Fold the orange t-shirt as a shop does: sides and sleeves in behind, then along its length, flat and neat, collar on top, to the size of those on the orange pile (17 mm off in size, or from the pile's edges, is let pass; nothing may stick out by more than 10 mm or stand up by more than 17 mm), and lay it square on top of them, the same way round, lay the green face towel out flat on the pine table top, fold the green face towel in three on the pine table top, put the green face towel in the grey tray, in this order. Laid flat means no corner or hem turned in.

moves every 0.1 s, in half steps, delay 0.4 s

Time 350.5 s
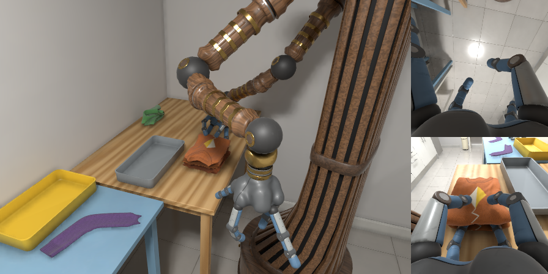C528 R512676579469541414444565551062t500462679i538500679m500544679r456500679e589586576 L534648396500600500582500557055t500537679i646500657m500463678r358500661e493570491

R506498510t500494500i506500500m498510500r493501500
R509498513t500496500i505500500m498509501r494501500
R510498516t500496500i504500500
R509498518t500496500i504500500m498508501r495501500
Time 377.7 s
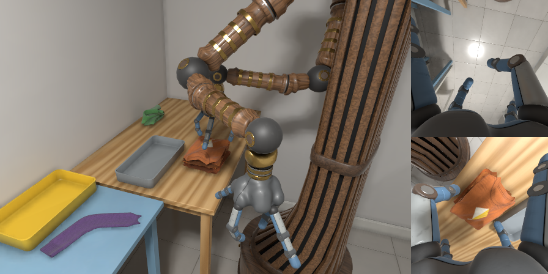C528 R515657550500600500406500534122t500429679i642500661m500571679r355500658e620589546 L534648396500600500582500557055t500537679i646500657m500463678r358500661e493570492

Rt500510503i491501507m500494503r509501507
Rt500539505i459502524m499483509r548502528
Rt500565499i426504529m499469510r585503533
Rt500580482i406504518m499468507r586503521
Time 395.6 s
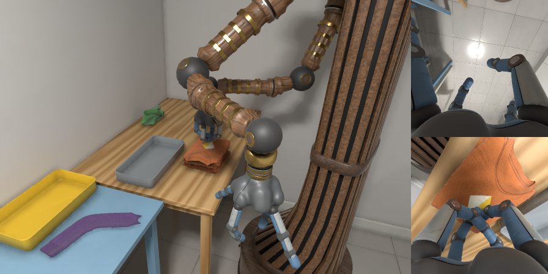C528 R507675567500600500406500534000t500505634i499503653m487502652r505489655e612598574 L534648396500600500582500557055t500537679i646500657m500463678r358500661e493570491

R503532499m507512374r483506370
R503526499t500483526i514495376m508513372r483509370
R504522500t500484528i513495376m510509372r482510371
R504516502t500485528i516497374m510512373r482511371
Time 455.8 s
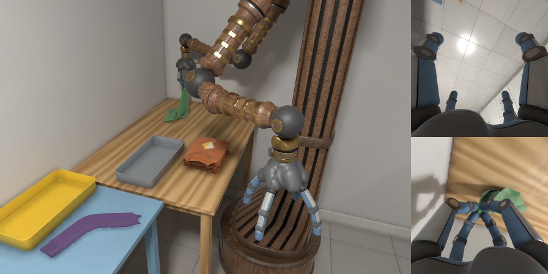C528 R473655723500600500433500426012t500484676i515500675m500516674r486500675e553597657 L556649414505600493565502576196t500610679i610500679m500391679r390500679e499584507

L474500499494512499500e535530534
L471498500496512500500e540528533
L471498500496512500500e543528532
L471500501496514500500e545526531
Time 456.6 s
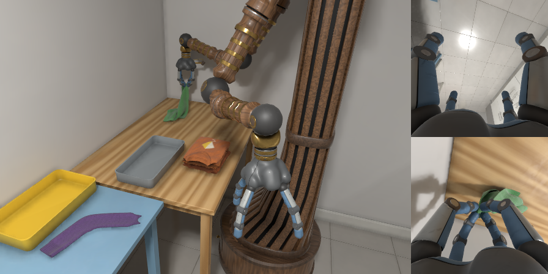C528 R473655723500600500433500426012t500484676i515500675m500516674r486500675e553597657 L545649412507599485576504565196t500610679i610500679m500390679r390500679e514596522

L462498510497516501500e559520515
L460500514497518501500e561518512
L459500516500518500500e563518508
L457498519500518500500e564516502
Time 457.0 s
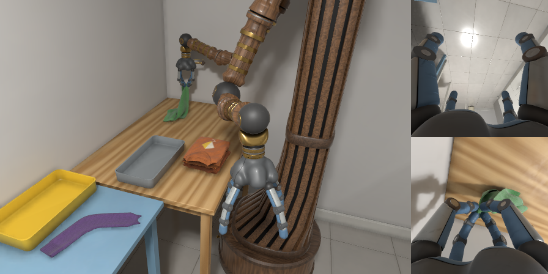C528 R473656723500600500433500426012t500484676i515500675m500516674r486500675e553597657 L536649413506598481584506554196t500610679i610500679m500390679r390500679e525602527

L458500522500520500500e565512498
L459500525500520500500e565510494
L462502528502520501500e566508487
L463502531503520499500e564506482
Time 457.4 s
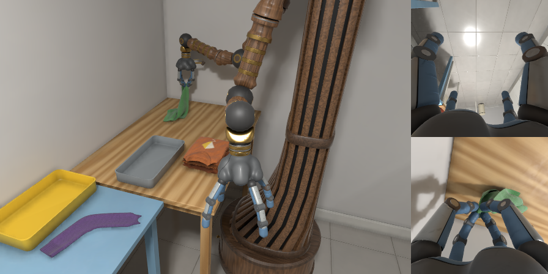C528 R473655723500600500433500426012t500484676i515500675m500516674r486500675e553597657 L528650415504598478589506544196t500610679i610500679m500390679r390500679e539606530

L464502534503520499500e562502477
L464502538504522500500e561498474
L458498546506528501500e559496469
L453494560510534503500e557494465
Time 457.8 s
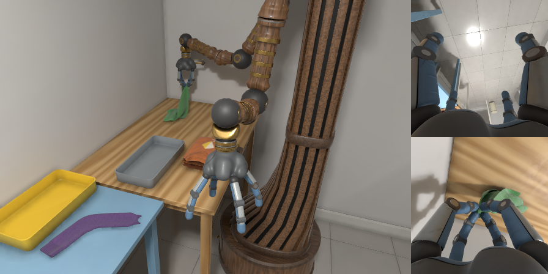C528 R473656723500600500433500426012t500484676i515500675m500516674r486500675e553597657 L518650420503597478595505531196t500610679i610500679m500390679r390500679e554609529

L450492576513540504500e556490462
L452490590518544504500e553488459
L452486608520548505500e549486455
L449476633523552507500e545484453
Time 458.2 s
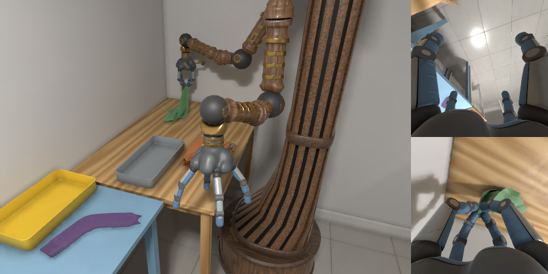C528 R473655723500600500433500426012t500484676i515500675m500516674r486500675e553597657 L507651429500598480599502511196t500610679i610500679m500390679r390500679e569609522

L456466656526554506500e536480448
L467468662525552503500e522482450
L472480637521540499500e501488461
L468492604512522497500e479496474
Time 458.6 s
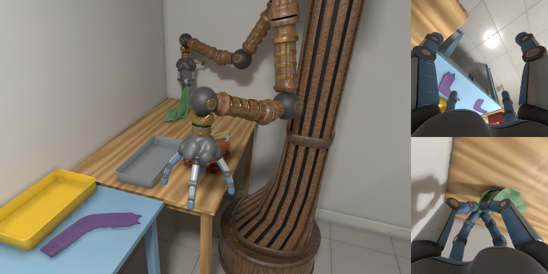C528 R473656723500600500433500426012t500484676i515500675m500516674r486500675e553597657 L495649449494599492598504479196t500610679i610500679m500390679r390500679e582606513

L464500585505510498500e469500485
L465504577501506498500e467504491
L471504575499506497500e466502492
L474504576499506497500e466502492
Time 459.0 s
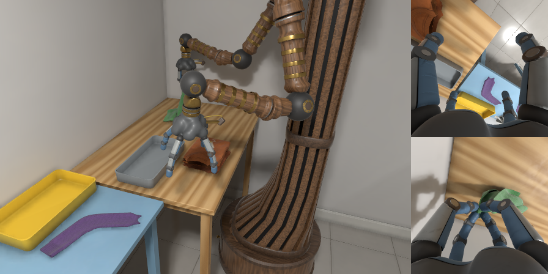C528 R473656723500600500433500426012t500484676i515500675m500516674r486500675e553597657 L487643479493599508585511449196t500610679i610500679m500390679r390500679e588602502

L478504578498506499500e468502493
L483504576498506499500e469502494
L488502576498506499500e469502496
L490504575498506499500e470502499
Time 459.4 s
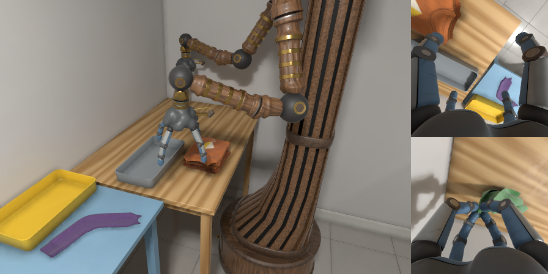C528 R473656723500600500433500426012t500484676i515500675m500516674r486500675e553597657 L478644500497599511581509442196t500610679i610500679m500390679r390500679e581602499

L493504574498506499500e469502500
L498504574500506500500e469502500
L500502573500504500500e471502501
L504502571498504499500e470502503
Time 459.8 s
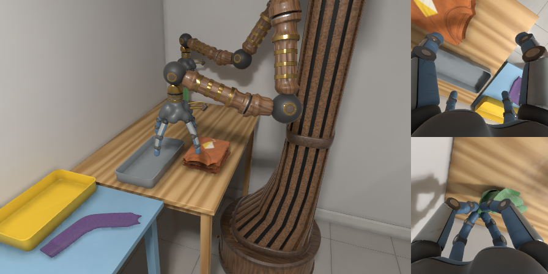C528 R473655723500600500433500426012t500484676i515500675m500516674r486500675e553597657 L474645515499600509578506438196t500610679i610500679m500390679r390500679e574602497

L507502568498506499500e471502504
L510504567498506499500e473502505
L512502563498504499500e474502508
L513502562500504500500e476502508
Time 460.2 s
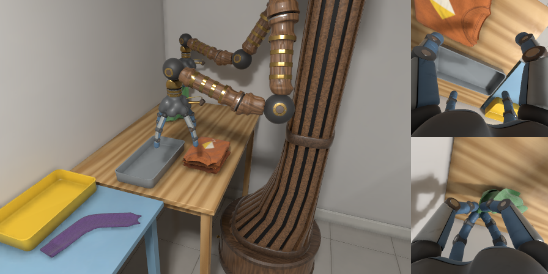C528 R473656723500600500433500426012t500484676i515500675m500516674r486500675e553597657 L472647533501600507576504435196t500610679i610500679m500390679r390500679e568603497

L515502561499506502500e477502507
L517502557497506501500e477502507
L519502553e478502509
L520502552500504500500e480502510
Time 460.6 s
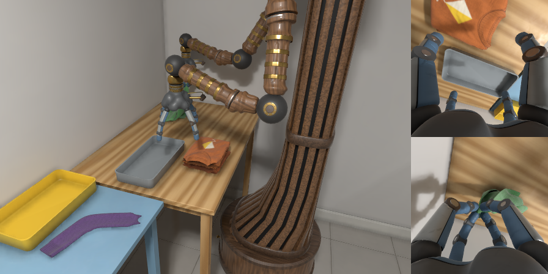C528 R473655723500600500433500426012t500484676i515500675m500516674r486500675e553597657 L474648548502600505573502432196t500610679i610500679m500390679r390500679e562603497

L520502550500504500500e481502511
L522502546499504502500e481502511
L522502542499504502500e482502509
L521502539500504500500e484502510
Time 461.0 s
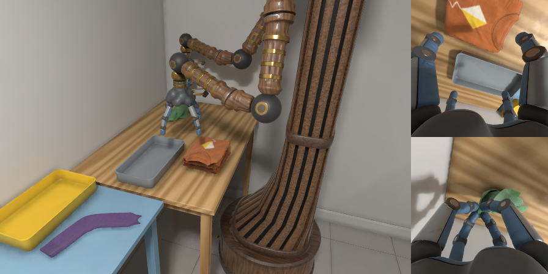C528 R473656723500600500433500426012t500484676i515500675m500516674r486500675e554597657 L477648561502600503571501429196t500610679i610500679m500390679r390500679e557603498

L522500537500504500500e483500512
L521500535e486502511
L520502532499502502500e486502511
L521502530e488502512
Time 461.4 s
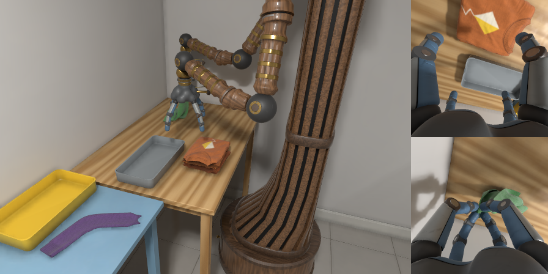C528 R473656723500600500433500426012t500484676i515500675m500516674r486500675e554597657 L481649571501600502569501427196t500610679i610500679m500390679r390500679e553603500

L520500527500504500500e488500512
L519500525e490500511
L516500521499502502500e491502509
L515500519499502502500e491502509
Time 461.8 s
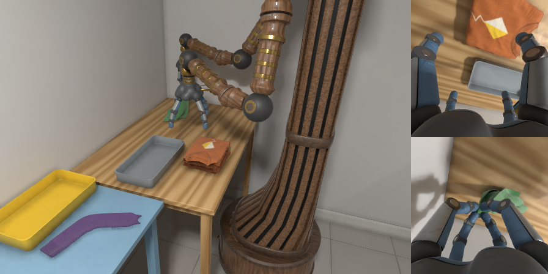C528 R473656723500600500433500426012t500484676i515500675m500516674r486500675e554597657 L485650579501600501567500426196t500610679i610500679m500390679r390500679e550603501

L515500516e493502510
L513500515500502500500e494502508
L512500512e494502508
L509500509e497500507
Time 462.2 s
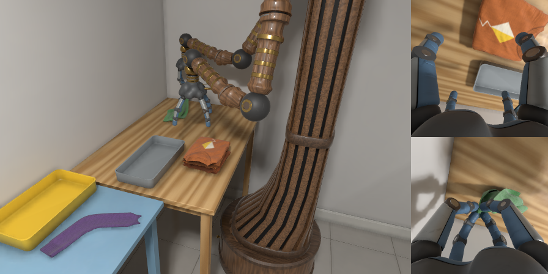C528 R473656723500600500433500426012t500484676i515500675m500516674r486500675e554597657 L489650585501600501566500425196t500610679i610500679m500390679r390500679e548603502

L508500506e497500505
L507498503
L505498503
hold
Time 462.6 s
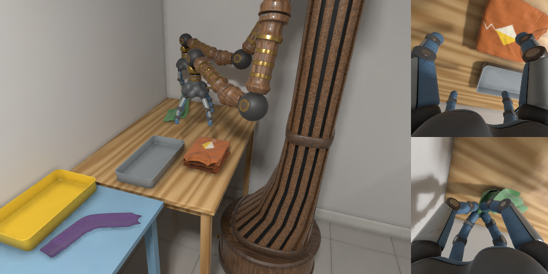C528 R473656723500600500433500426012t500484676i515500675m500516674r486500675e554597657 L491650589500600500565500424196t500610679i610500679m500390679r390500679e547603503

hold
hold
hold
hold
